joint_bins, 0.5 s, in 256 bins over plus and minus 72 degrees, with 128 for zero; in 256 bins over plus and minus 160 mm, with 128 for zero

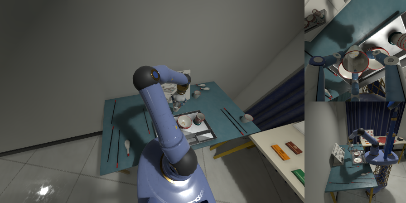R joints -28 46 -68 115 53 56 90, 438 -167 958, 1 -2 -100, -92 -38 0, 57, tips 0 -36 146, 32 18 146, -32 18 146. Torso joints 583. Base. Camera 14 134 1601, 61 -14 -78, -23 -97 0

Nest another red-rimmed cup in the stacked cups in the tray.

162 124 130 124 123 129 90 76 128 128 128 128 128 128 128 128 128 128 128 128 128
